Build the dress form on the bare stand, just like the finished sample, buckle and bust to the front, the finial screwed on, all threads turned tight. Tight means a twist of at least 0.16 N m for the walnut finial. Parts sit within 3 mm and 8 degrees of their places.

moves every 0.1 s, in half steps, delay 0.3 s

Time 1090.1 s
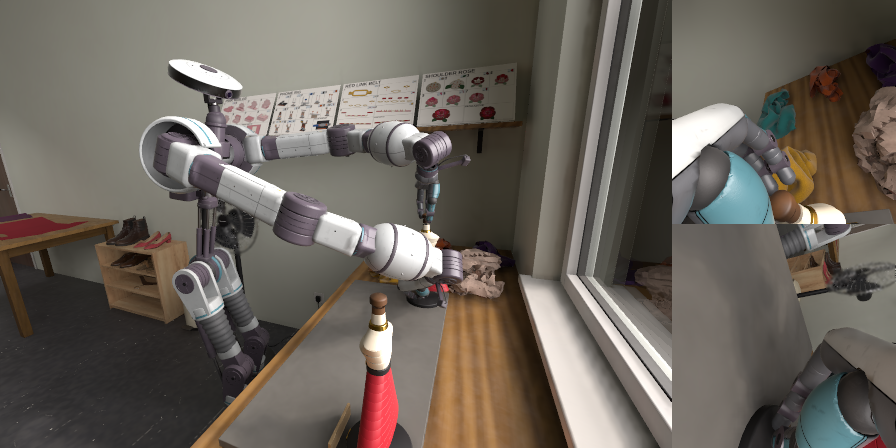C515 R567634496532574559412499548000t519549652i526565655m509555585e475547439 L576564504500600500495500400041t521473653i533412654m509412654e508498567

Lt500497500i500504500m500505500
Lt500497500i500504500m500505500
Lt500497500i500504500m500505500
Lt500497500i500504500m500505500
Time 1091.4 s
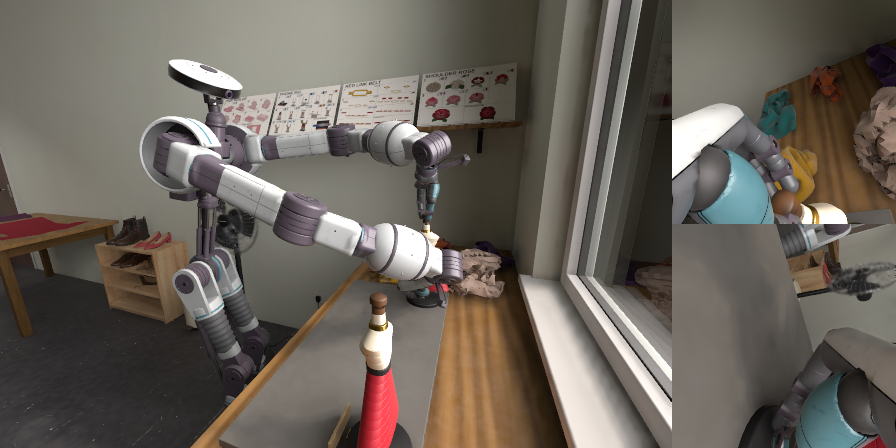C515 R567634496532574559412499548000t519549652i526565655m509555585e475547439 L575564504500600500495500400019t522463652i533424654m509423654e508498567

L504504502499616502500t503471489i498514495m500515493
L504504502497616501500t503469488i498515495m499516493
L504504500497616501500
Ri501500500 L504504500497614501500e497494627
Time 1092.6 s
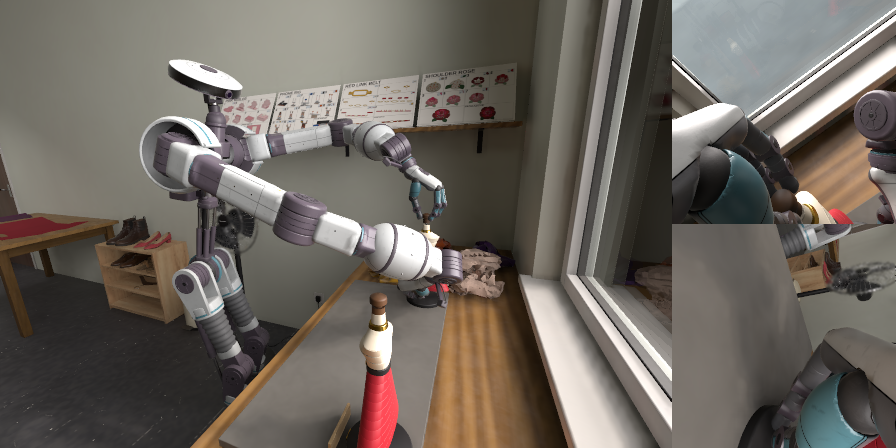C515 R567634496532574559412500548000t519549652i526565655m509555585e475547439 L575563504501600501415500553017t522462652i534424654m508424654e509488622

L505504498499566502500e506540496
L506504496499566502500e508542484
L506502496499568502500
L506502496499572502500
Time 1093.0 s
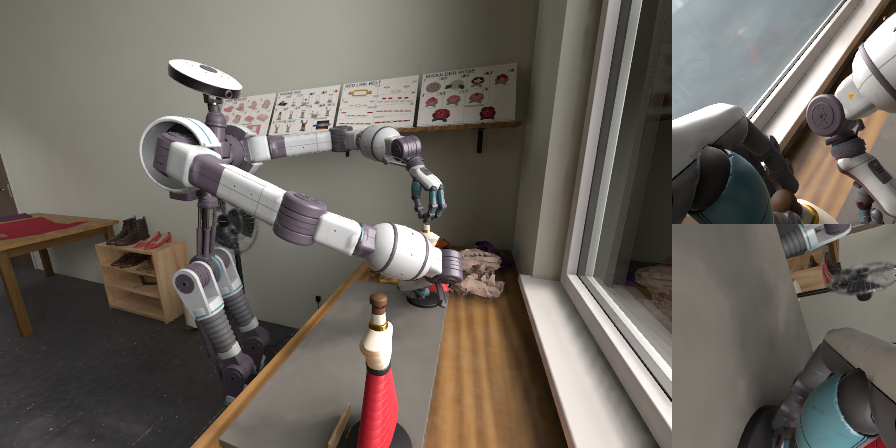C515 R567634496532574559412499548000t519548652i526564655m509555585e475547440 L575564504501600500449501586017t522462652i534424654m508424654e509495626

L506502496501576503500e512546437
L504502495501582503500t501469488i497516494
L504502495501590503500e512522386
L504502495501596503500
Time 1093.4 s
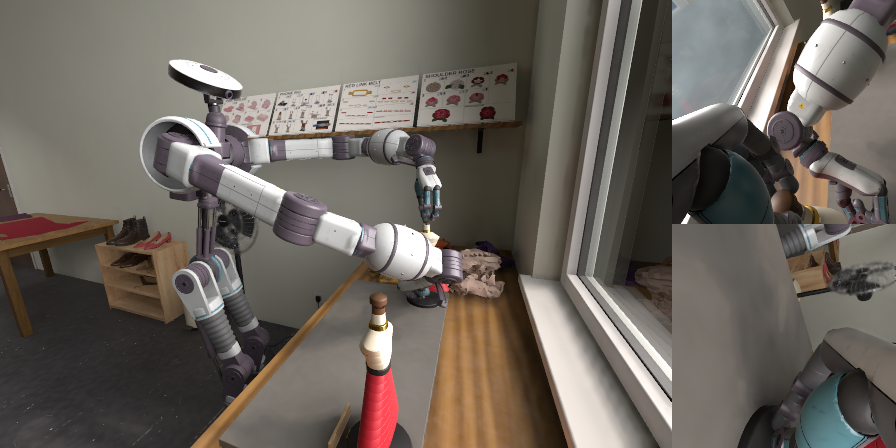C515 R567634496532574559412500548000t519549652i526565655m509555585e475547439 L575564504501600499495501600017t523462652i534424654m508424654e510505622

L505500494502598501500
L505502494504594500500
L503500495504566500500
L501500494504532502500
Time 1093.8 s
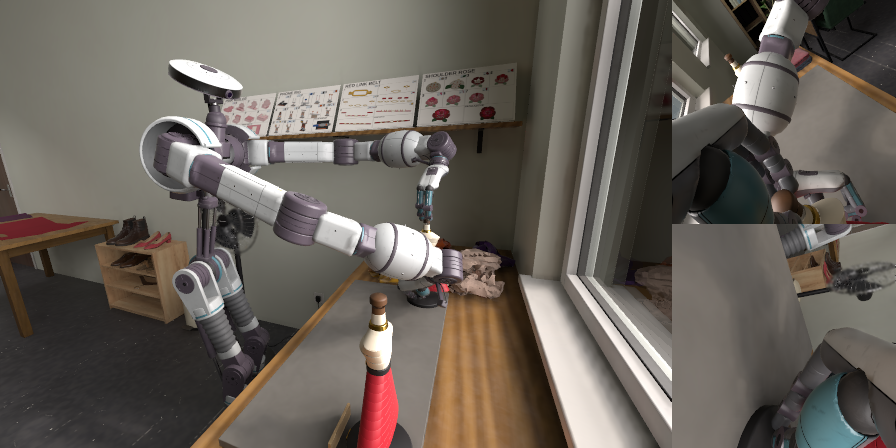C515 R567633496532574559412500548000t519549652i526565655m509555585e475547439 L575564504501600499548501587017t522462652i533424654m508424654e512511602

Lt500470488i498516494
hold
hold
L500500496504498500500t500472490i498514495m500513494
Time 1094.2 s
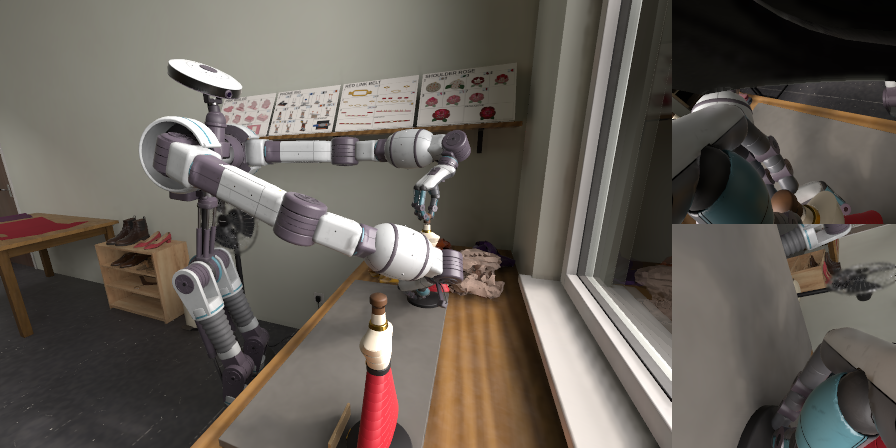C515 R567633496532574560412499548000t519549652i526565655m509555585e476547440 L575564504500600498583501556017t522462652i533424654m508425654e510510578

Lt500487496i499506498m500506497
L502500496502496501500t501500500i500499500m500500501
Lt500501500m500499500
L501500498502494501500i500499500m500499500e502494510
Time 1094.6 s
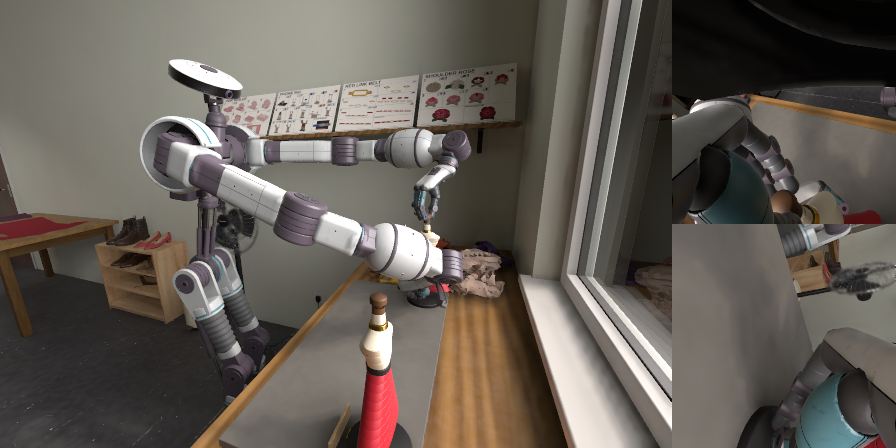C515 R567634496532574559412500548000t519548652i526564655m509555585e475547439 L575564504500600500583500556017t522462652i534425654m508424654e510510577

L503502499502486501500i500499500m500499499e506496529
L503502499500456500500t500500499i500498500m500498500
L504504502499426502500t500503499i500494500m500493500e511512636
L503502504497408501500t500507499i500490500m501490500
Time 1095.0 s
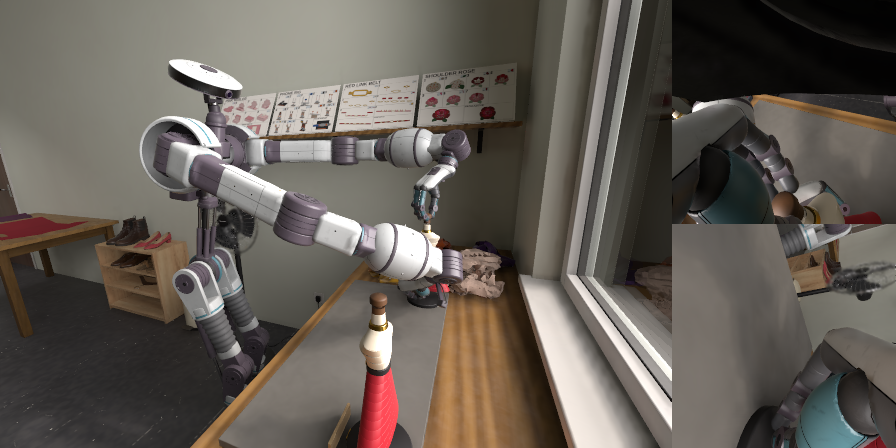C515 R567634496532574559412500548000t519548652i526564655m509555585e475547440 L575564504500600500582500558022t522466653i534423654m508423654e510509578

L501502503497402501500t500507500m501491500e496494649
L500502500496402500500t500503501e490472633
L501500498496412500500
L503502499496420500500e486450580
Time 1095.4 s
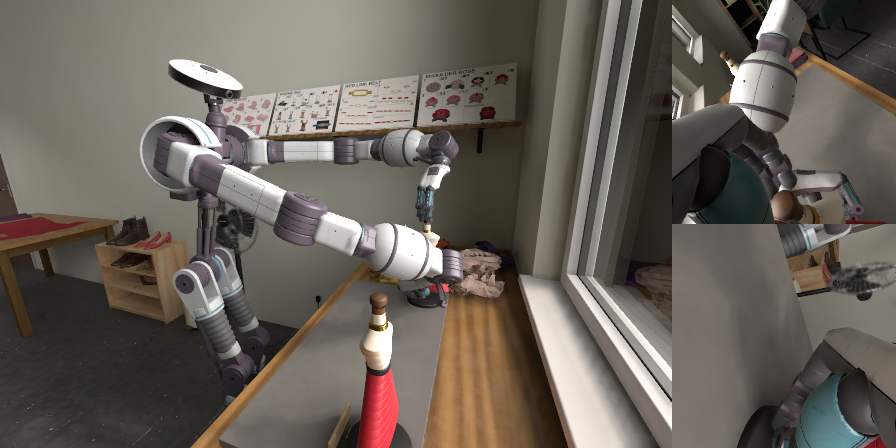C515 R567634496532574559412499548000t519549652i526565655m509555585e475547439 L576564504500600502550498587032t522469652i534417654m508417654e512510599

L502506501497424501500
L504504502498430499500
L503500499498434499500
L504502500498436499500e490428506
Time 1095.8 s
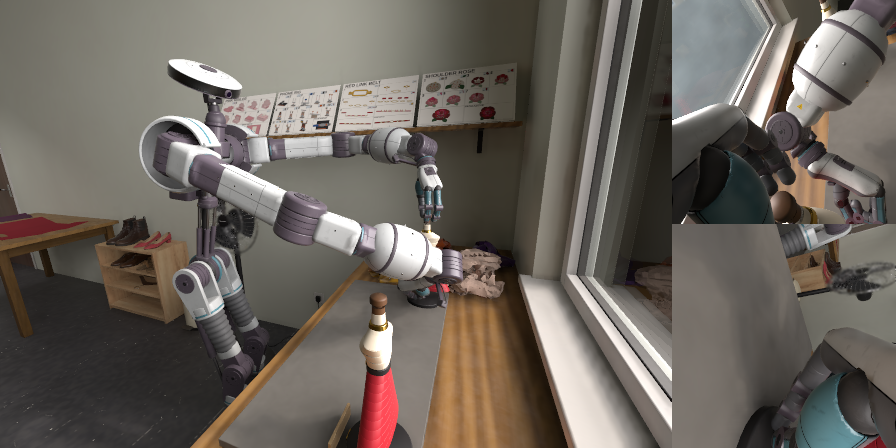C515 R567634496532574559412499548000t519548652i526564654m509555585e475547440 L575564504500600501483499598040t522472653i534412654m509412654e510502620

L504502500499436497500
L504504500501436498500e497466492
L504504497501436498500e503512493
L505506498500434500500e510544489
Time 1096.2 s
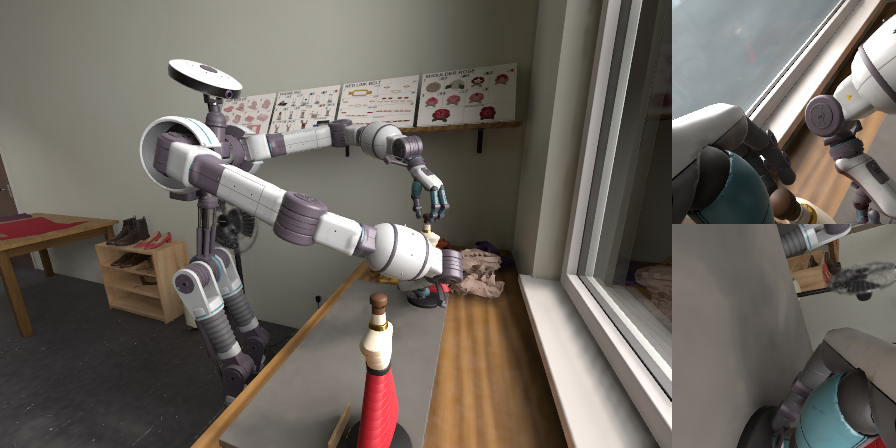C515 R567634496532574559412499548000t519548652i526564654m509555585e475547440 L575564504499600500440500580040t522472653i534412654m509412654e508489625

L507500499501422498500e511532468
L506502501503408499500
L504500495503396499500
L504500495504388500500e510488392
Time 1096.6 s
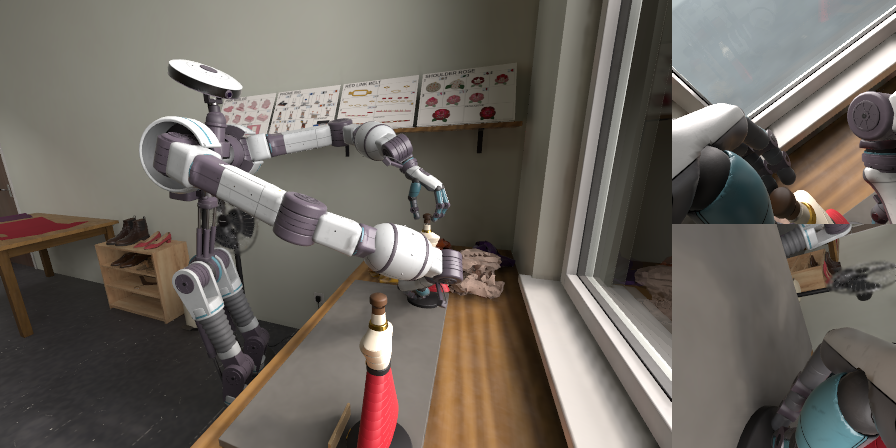C515 R567634496532574559412500548000t519548652i526564655m509555585e475547439 L575564504499600499411500545040t522472653i534412654m509412654e509488623

L504502495504386500500
L504502497505386498500e504504371
L504504497504386500500
Rt501502500 L504500497506384501500e494528369
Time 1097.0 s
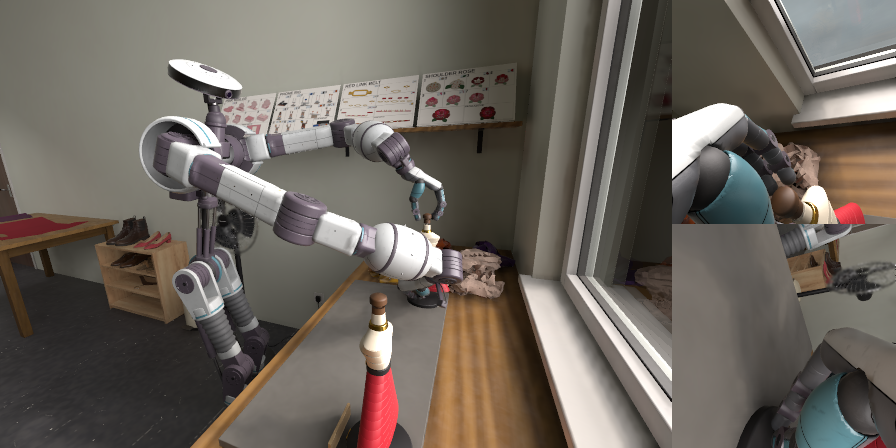C515 R567634496532574559412500548000t519548652i526564654m509555585e475547440 L575564504499600498401498484040t522472653i534412654m509412654e511490609

L504500497505384503500
L504502497505388503500
Rt501502499 L504504497504422502500e481526409
Ri501501500 L503504499504464500500
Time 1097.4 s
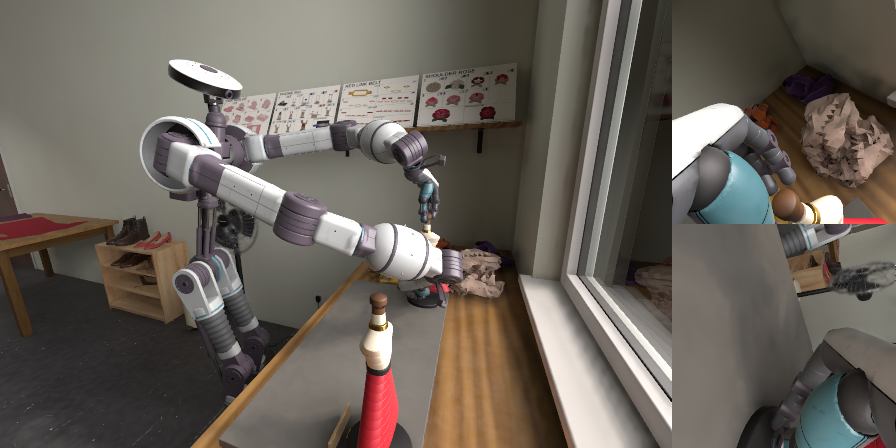C515 R567634496532574559412500548000t519548652i526564654m509555585e475547439 L575564504500600497443498418040t522472653i534412654m509412654e511493585

hold
hold
hold
hold
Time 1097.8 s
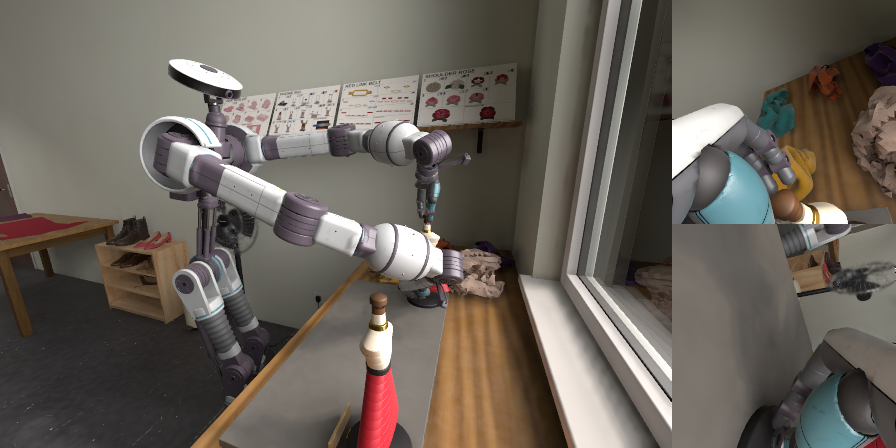C515 R567634496532574560412499548000t519549652i526565655m509555585e475547439 L576563503500600499495499400040t522472653i534412654m509412654e508498568

Lt500496500i500501500m500502500
Ri501500501 Lt500494500i500503500m500505500
hold
Lt500496500i500503500m500505500
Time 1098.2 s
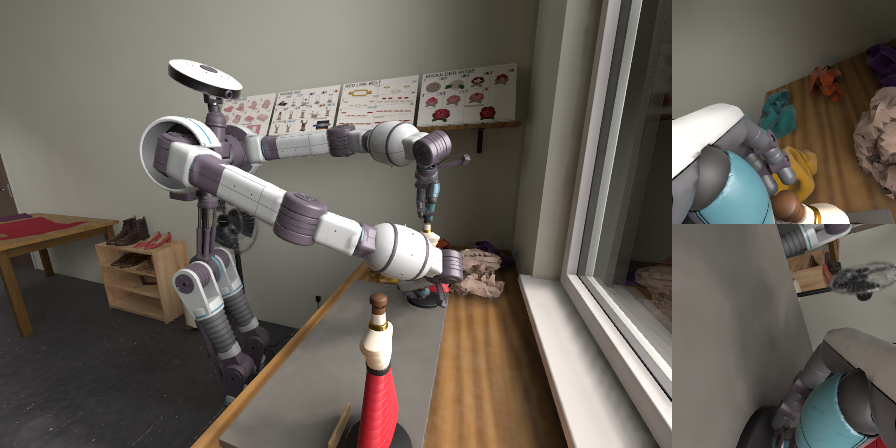C515 R567634496532574559412500548000t519549651i526565654m509555585e475547440 L575564504500600500495500400040t522472653i534412654m509412654e508498567

Lt500496500i500503500m500505500
Li500503500m500505500
Lt499502500i500503500m500505500
Li500503501m501505500
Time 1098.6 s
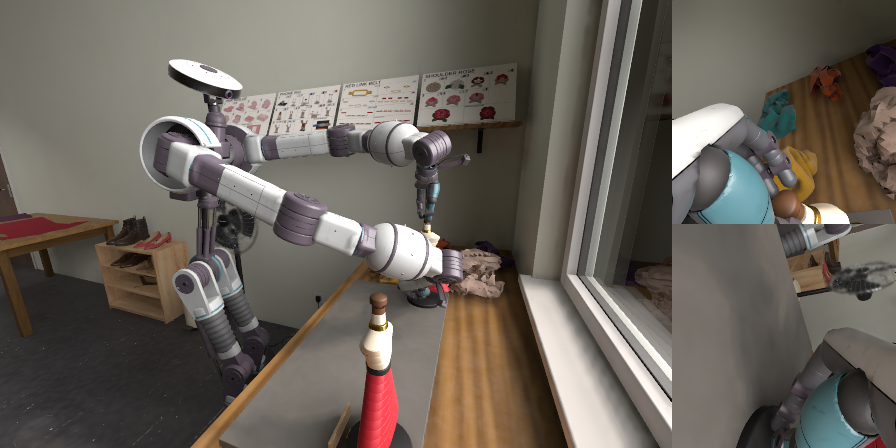C515 R567633496532574559412500548000t519548652i526564655m509555585e475547440 L575564504500600500495500400030t522467653i534415654m509417654e508498567

Li500503501m501505500
Lt500501500i500505500m501500500
Li500506500m500499500
Li500506500
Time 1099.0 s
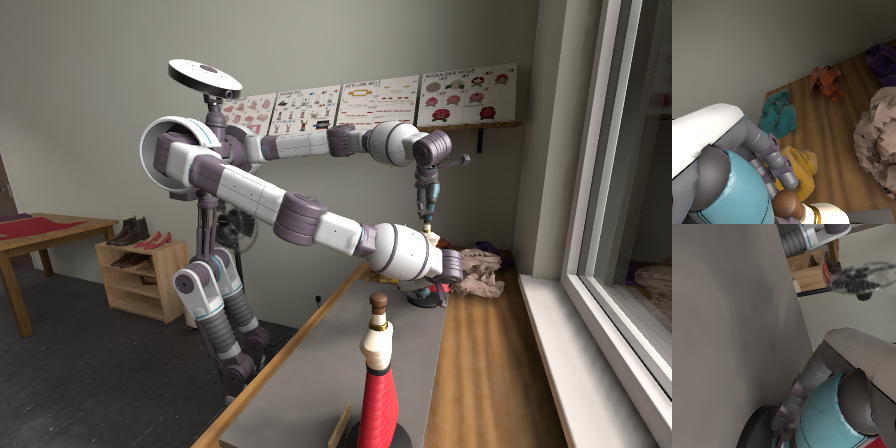C515 R567633496532574559412500548000t519548652i526564655m509555585e475547439 L575564504500600500495500400025t521467653i534420655m509424655e508498567

Lt500495499i499502499m499503499
Lt502482496i498508497m499509497
Lt503470491i497514495m499515494
Lt503473491i498514495m499513494
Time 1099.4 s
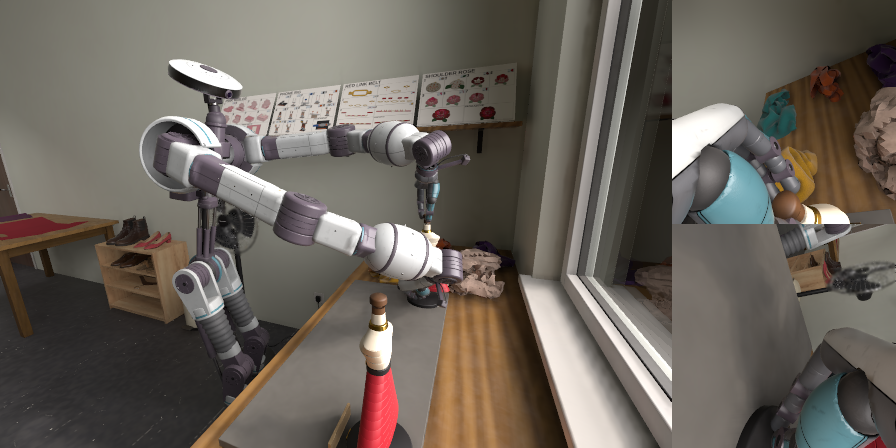C515 R567633496532574559412500548000t519548652i526563655m509555585e475547439 L575564504500600500495500400024t521468653i534424656m509423655e508498567

L504502497500516500500t502478493i498512495m499510495e503486517
L503502499500558500500e509450555
L504502502500596500500t502477493i498513495m500511495e512434592
L504504502499612502500
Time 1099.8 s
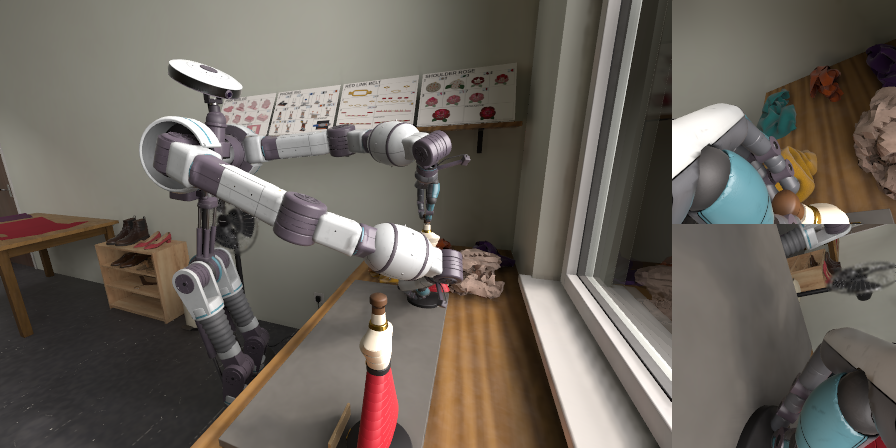C515 R567633496532574559412500548000t519548652i526564655m509555585e475547439 L575564504500600500494500400018t522464653i534424655m509426654e508498567

L504504502499614502500t502474491i497515495m499513494
L502504501497616501500t503471489i497516494m499515493
L503504499497616501500t503469489i497517494
L502504501497616501500e497500627
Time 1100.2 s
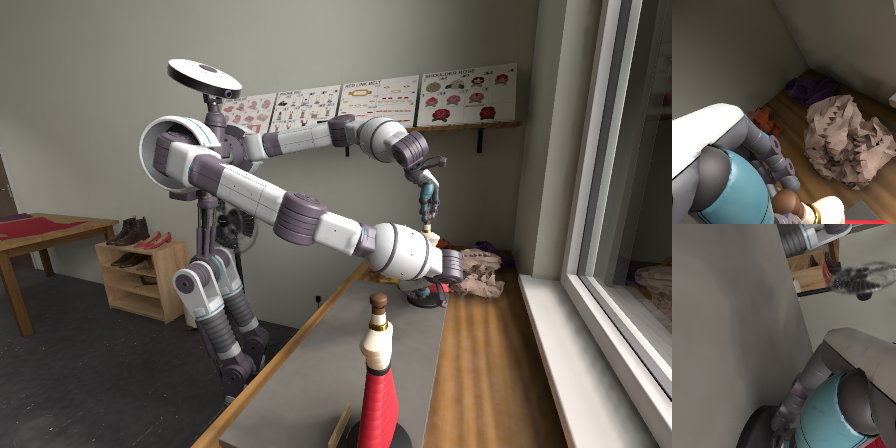C515 R567633496532574559412500548000t519548652i526563655m509555585e475547440 L575564504500600501435501424018t522463653i534424654m509426654e510488582

L503504499497612501500m499516493
L503504499496602503500e490514599
L503504499496594503500
L503504499495584502500e493524561
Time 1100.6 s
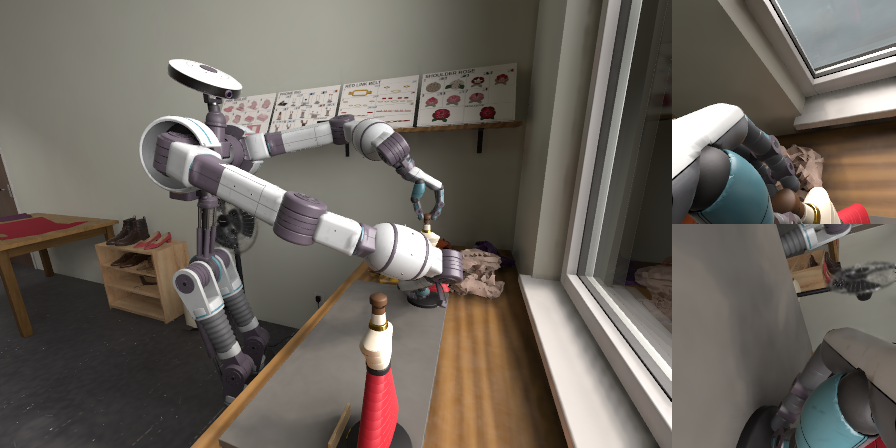C515 R567633496532574559412499548000t519548652i526563655m509555585e475547440 L575563504500600502400501495017t522463653i535424654m509425654e510486606

L501504498495574502500
L503504499496570503500
L504504497496568503500
L504504497496566503500e504546506
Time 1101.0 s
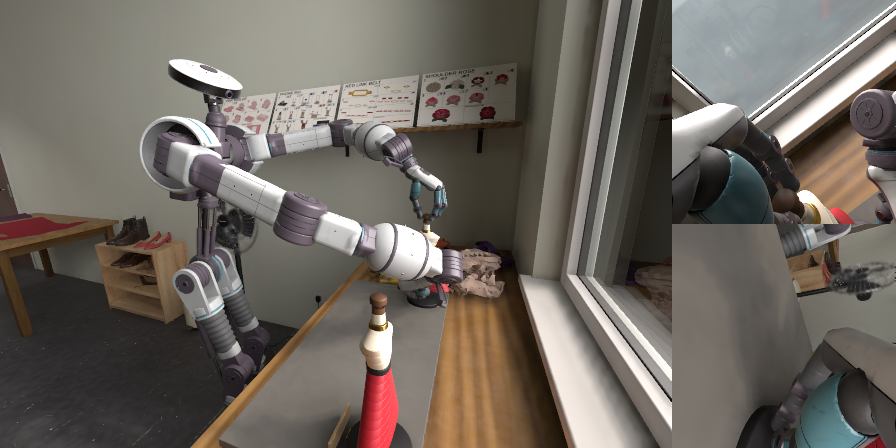C515 R567633496532574559412499548000t519548652i526564655m509555585e475547439 L575563504501600501417500556018t522463653i535424654m510425654e509489622

L503504499498566504500e505538494
L501502498499566502500
Rt501503500 L502502496499570502500
L502502496499574502500e511552450
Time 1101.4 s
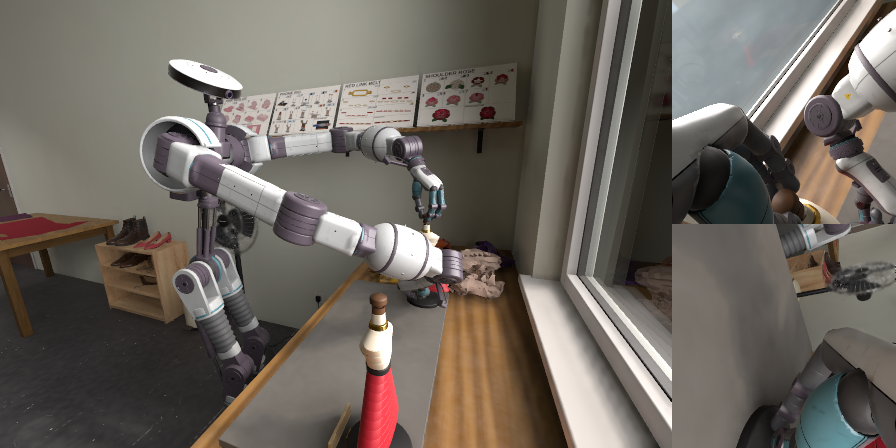C515 R567633496532574559412499548000t519548652i526564655m509555585e475547439 L575564504501600500452500588017t521463653i535424654m510425654e509497626

L504502497501578503500
L502502496501584503500
L502502496501592503500e510518381
L502500496502596501500
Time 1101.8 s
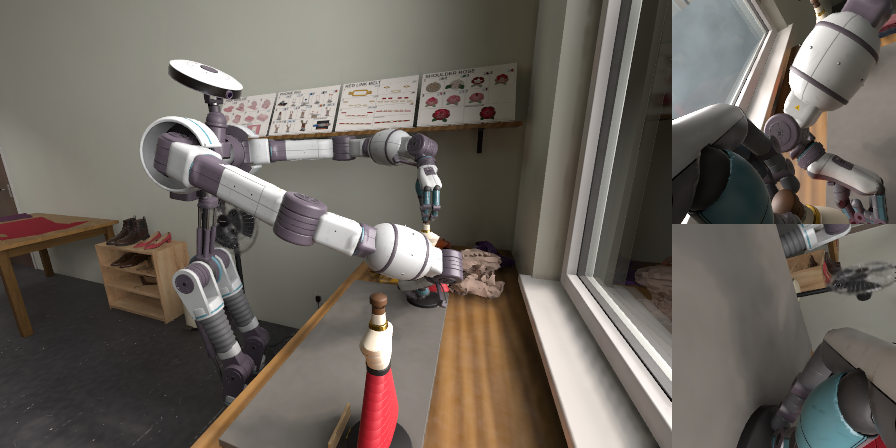C515 R567633496532574559412499548000t519549652i526565655m509555585e475547439 L575564504501600499500501600017t521463653i535424654m510425654e510506621

Ri500499499 L504500497502596501500
L504500497504588502500
L502500496504556500500
Ri501499500 L501500498504524500500
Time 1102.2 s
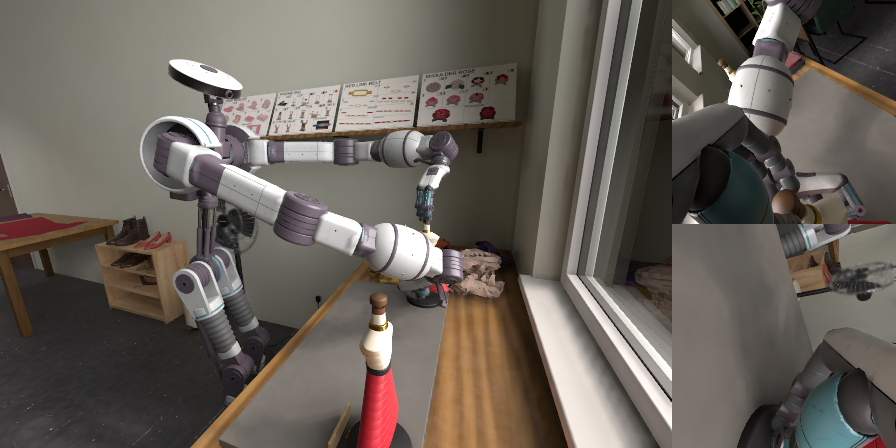C515 R567633496532574559412499548000t519549652i526565655m509555585e475547439 L575564504501600498560501580017t521463653i535425654m510426654e512511600

R499520502
hold
hold
L503500499504498500500t502476492i497512496m498512494
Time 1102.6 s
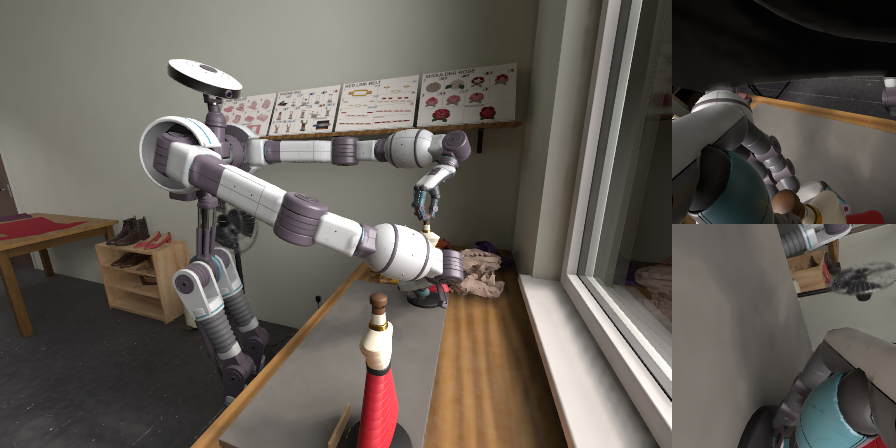C515 R567634496532574560412499548000t519549652i526565655m509555585e476547440 L575564503500600498583501555017t522463653i535425654m510426654e510510578

L503500499504496502500t501492498i499504499m499504498
L502500501502496501500t500501500i500499500m501500500
L502500501500496500500m501499500
L502500501500494500500i500499500
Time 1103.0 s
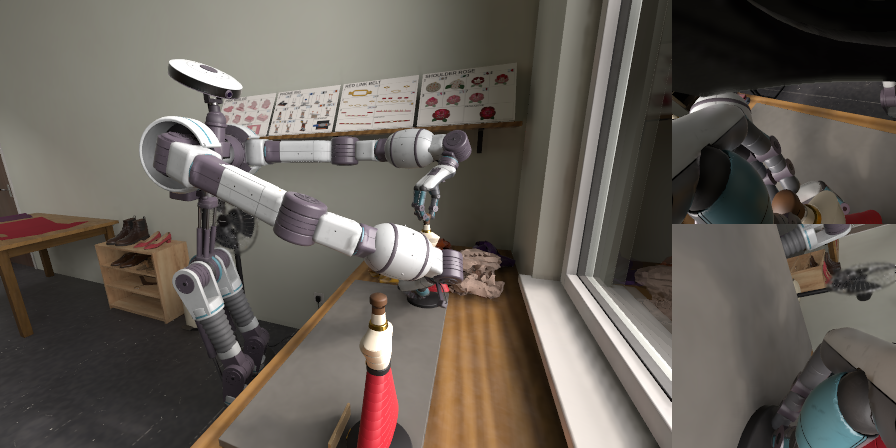C515 R567634496532574559412499548000t519549652i526565655m509555585e475547440 L575564504500600499583500556018t521463653i534424654m509426654e510509577

L504502500502486501500t500499500i500499500m500499500e504496529
L504504500502456501500t501501500i500497500m500497500
L504504502500426500500t501505500i500493500m500491500
L504504506497408501500t501509500i500490500m500488500e504508659
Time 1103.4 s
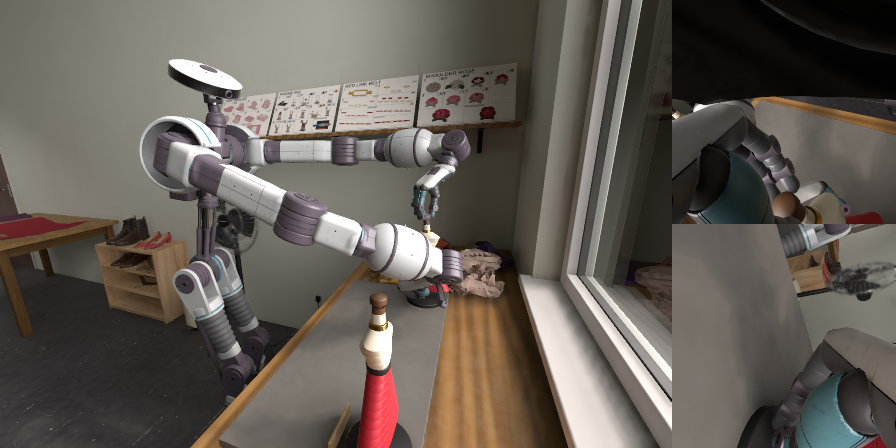C515 R567634496532574559412499548000t519549652i526565655m509555585e475547440 L575563503500600499581500559022t521466653i535423655m510424655e510509578

L502502505497402501500i499492500m499491500
L502500501497402501500t500502500e491470631
L502504496496410500500t500498500
L504504497496420500500e487450583
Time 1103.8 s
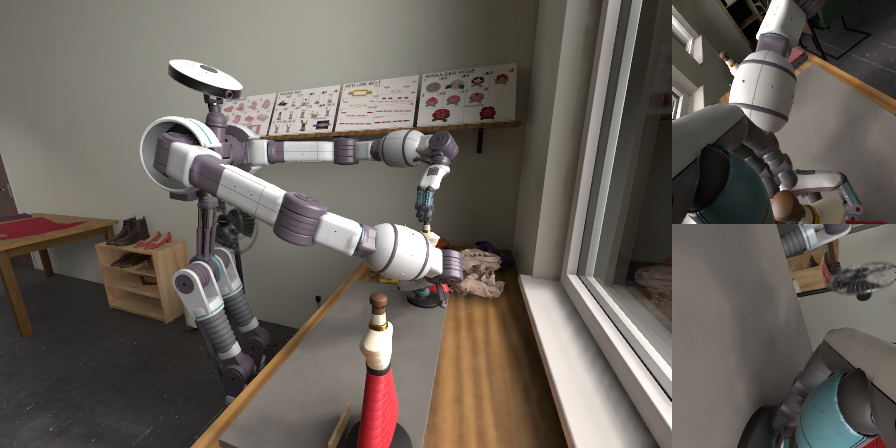C515 R567634496532574559412499548000t519549652i526565655m509555585e475547439 L575564504500600502542498591038t522473653i535415655m510414655e512510599

Rt501502499 L503504499496426498500
Ri501500500 L504502502496430498500
L503502499496434498500
L504502500498436499500e488428506
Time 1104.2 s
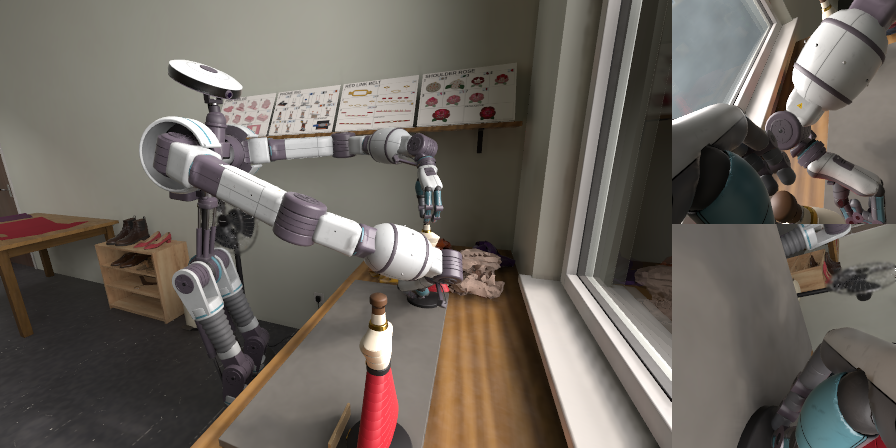C515 R567634496532574559412499548000t519549652i526564655m509555585e476547439 L575564504499600501483499598040t522473653i534412655m509411655e511503620

L504502500500436500500
L504502497501436498500e495466491
L503506499501436498500e503512493
L504506500501434498500e508520484
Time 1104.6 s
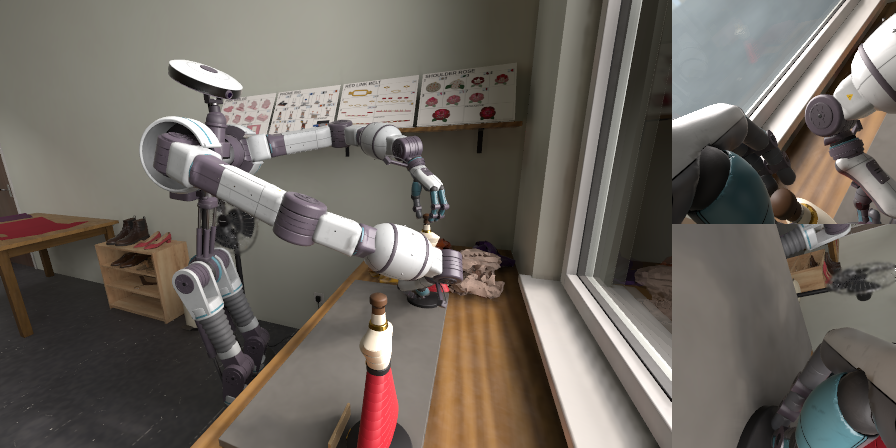C515 R567633496532574559412499548000t519549652i526564655m509555585e475547439 L575564504499600500445500583040t522472653i534412655m509411655e508490625

L506502501501424498500
L505500498503414499500
L504502495503404499500e508480418
L506502496503394499500
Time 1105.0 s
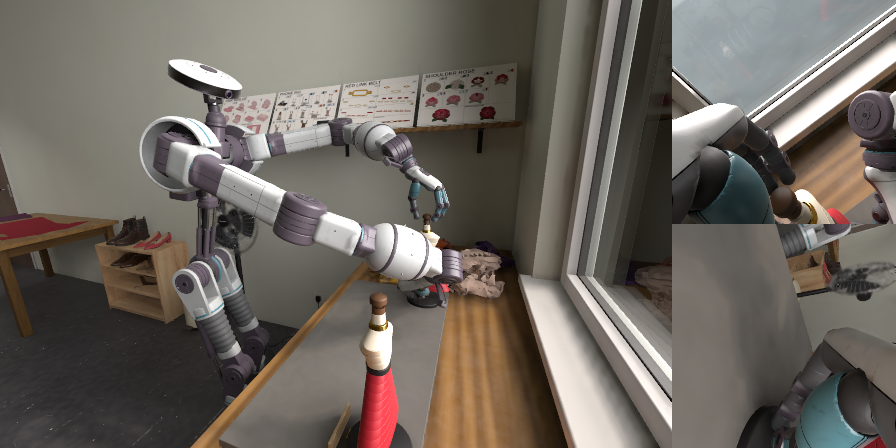C515 R567633496532574559412499548000t519549652i526564655m509555585e475547440 L575564504499600499411500545040t522472653i534412655m509411655e508488623

L506502496503388499500e508494382
L504504497504386500500
L504500495504384500500e499514367
L504500495504384500500
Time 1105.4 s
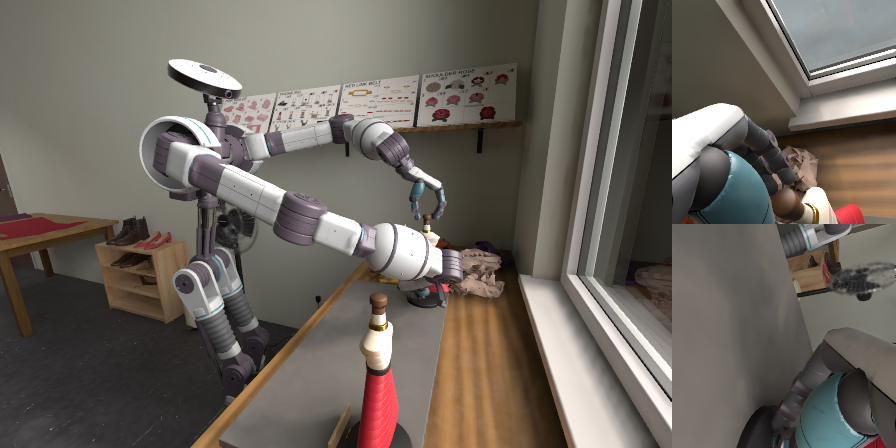C515 R567633496532574559412499548000t519549652i526565655m509555585e475547440 L575564504499600498402499478040t522472653i534412655m509411655e510485609

L504500495506386501500
L504504497505386503500
L504504497504414502500
L503504499504456502500
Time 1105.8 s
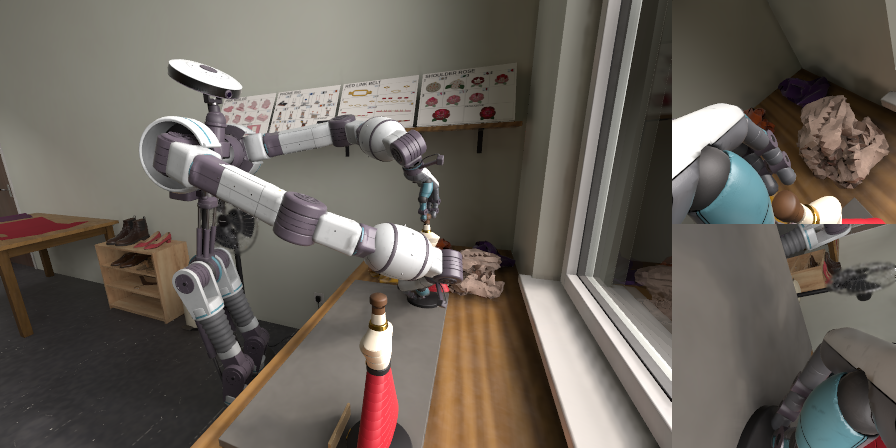C515 R567633496532574559412499548000t519549652i526565655m509555585e475547440 L575563504501600498448498414040t522472653i534412655m509411655e510488585

hold
hold
hold
hold
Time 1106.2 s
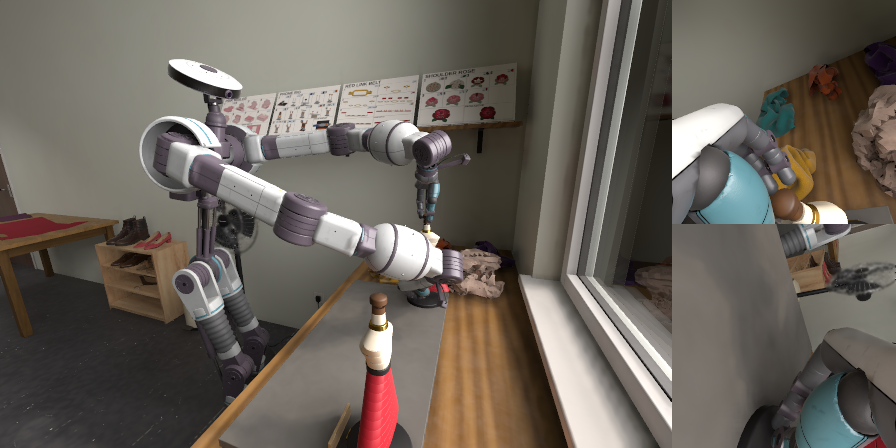C515 R567633496532574560412499548000t519549652i526565655m509555585e475547440 L575564503500600499495499400040t522472653i534412655m509411655e508497568

Lt499498500i500502500m500502500
L505504498t499495500i500505500m500505500
L505504498m500505500
Lt500495500i500505500m500505500
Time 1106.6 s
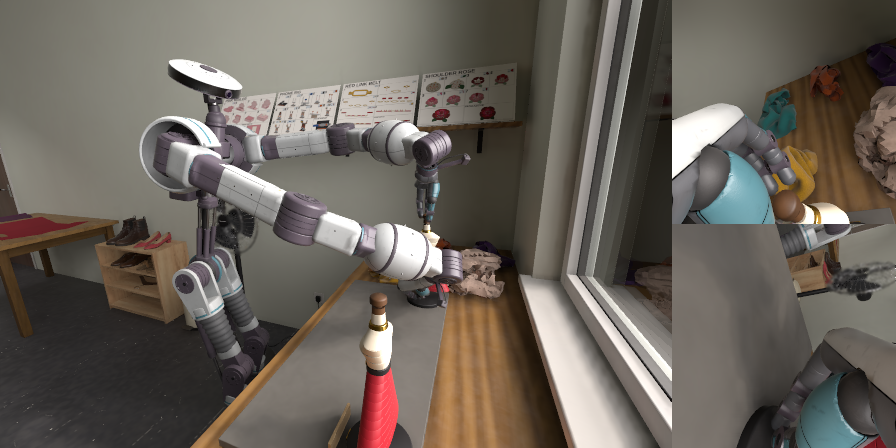C515 R567633496532574559412499548000t519549652i526565655m509555585e475547440 L575563504500600500495500400040t522472653i534412655m509411655e508497567

Lt500496500i500505500m500505500
Lt500496500i500505500m500505500
Lt500496500i500505500m500505500
Lt500496500i500505500m500505500
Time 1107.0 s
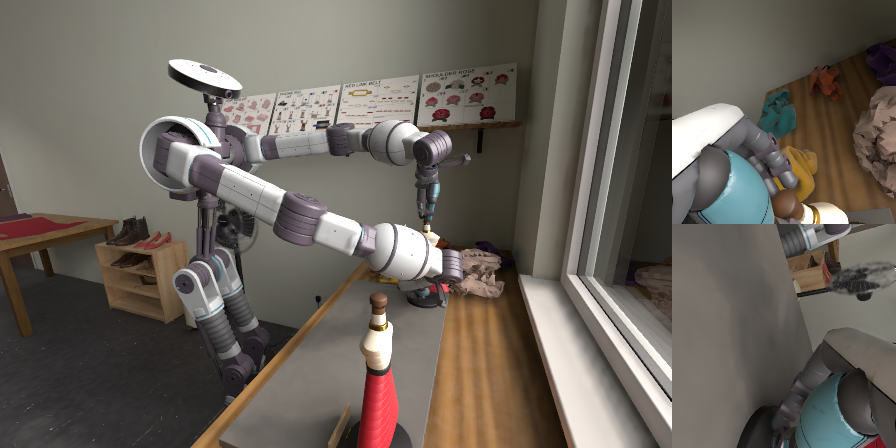C515 R567633496532574559412499548000t519549652i526565655m509555585e475547440 L575564504500600500495500400028t521466653i534418655m509418655e508497566

Lt500499500i500501500m500501500
Lt501487496i499506498m500506497
Lt503474491i498512495m499511494
Lt504465487i497517494m499516493
Lt504467487m499515493
L504502500500508500500i497517494
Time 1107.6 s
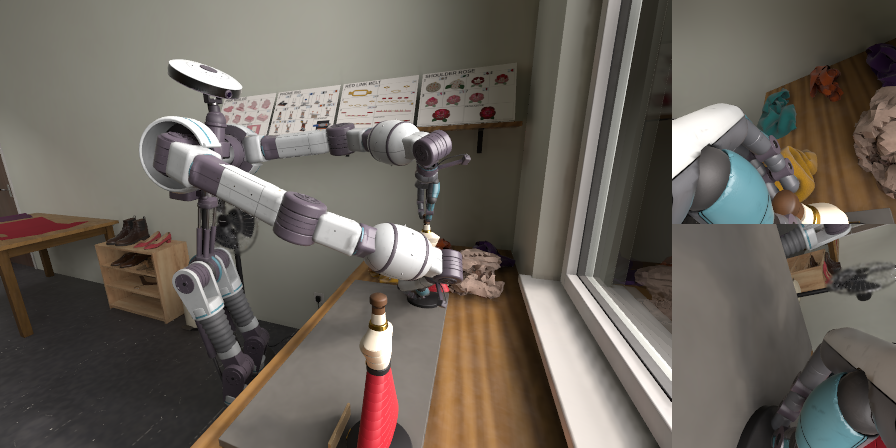C515 R567633496532574559412499548000t519549652i526565655m509555585e475547440 L575563504500600500495500400020t521463653i534423655m509423655e508497567

L504502500500544500500e506460543
L504504502500586500500e511436583
L504504502500610500500
L505504503499616502500
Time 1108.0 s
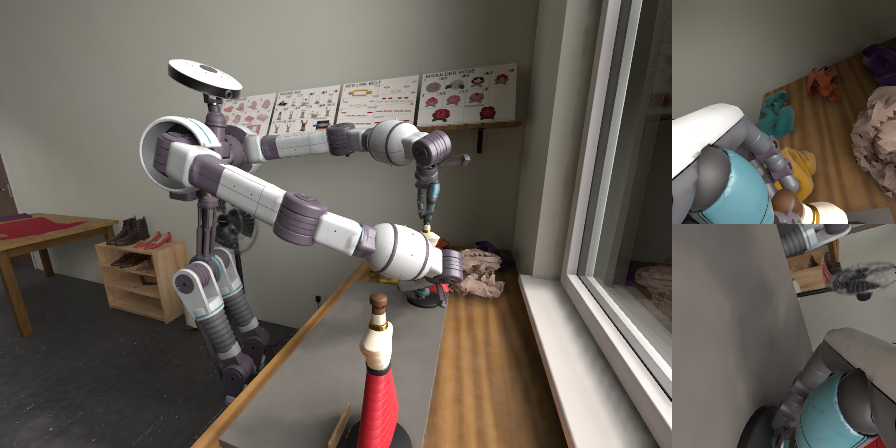C515 R567633496532574560412499548000t519549652i526565655m509555585e475547440 L575564503500600500490500400017t522461653i534423654m508424654e508497567

L505506503497616501500
L505506503497616501500
L506506501497616501500e498494630
L506506501497614501500
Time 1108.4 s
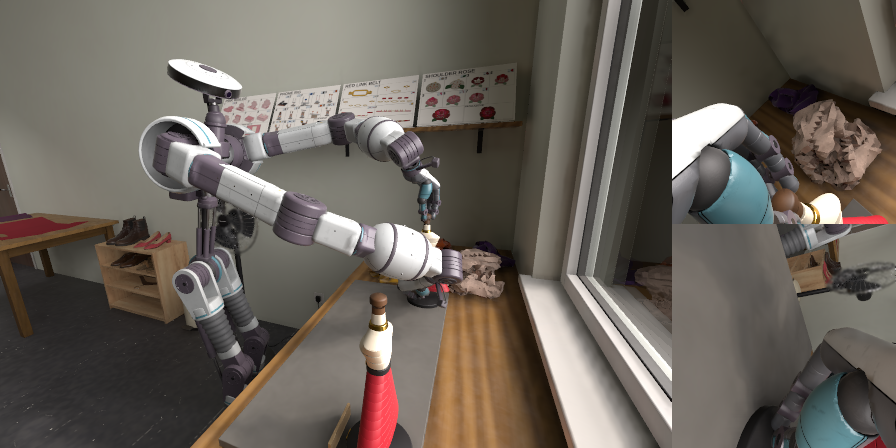C515 R567633496532574559412500548000t519549652i526564655m509555585e475547440 L575563503500600501425501434017t522461653i534423654m508424654e510486585

L504506500497606501500e492512605
Rt501502499 L504506500496596503500
Ri501501500 L505504498496588503500e492524567
L505504498495578502500
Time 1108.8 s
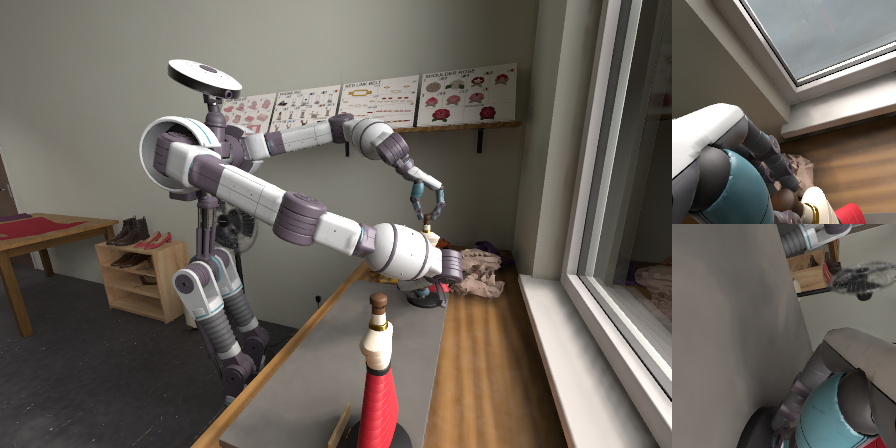C515 R567633496532574559412500548000t519548652i526564655m509555585e475547440 L575563503500600501400500499017t522461653i534423654m508424654e510485610

L505504498496572500500
L505504498497568501500e499538521
L504504495499568502500
L504504495498566504500t503468488i497518494m500515494e504544495
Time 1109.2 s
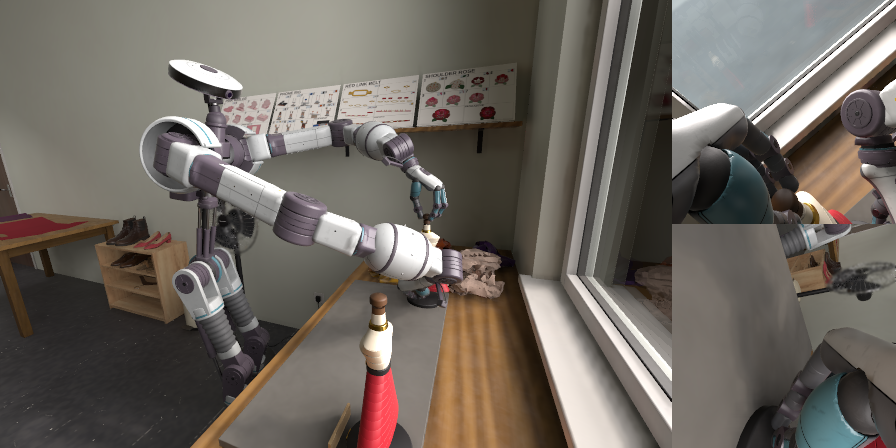C515 R567633496532574559412500548000t520549651i526565654m509555585e475547439 L575563504501600501422500563017t522461653i534423654m508424654e509489623

L504504495498566504500e507546486
L504504495499568502500
L503502495499572502500
L502502496499576502500e511548441
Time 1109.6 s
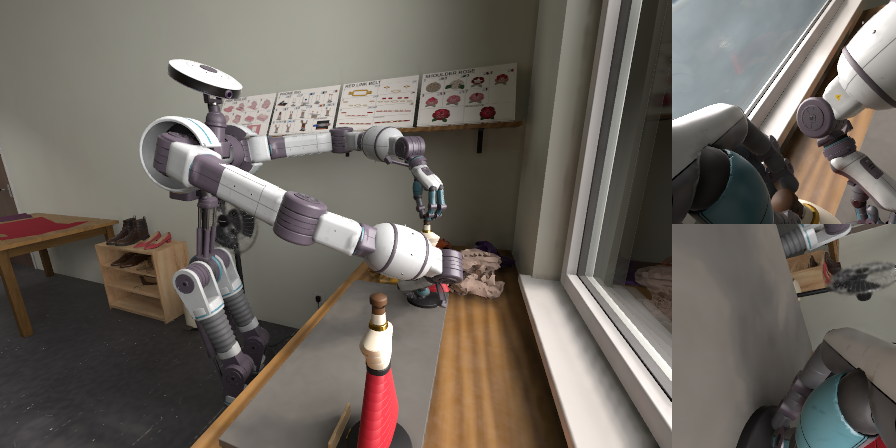C515 R567633496532574559412499548000t520549651i526565654m509555585e475547440 L575564504501600500459500591017t522461653i534423655m509424654e509497626

L503502495502582501500
L503502495502592501500
L503502495502598501500e508510362
Rt501502500i500499500 L503502495502596501500
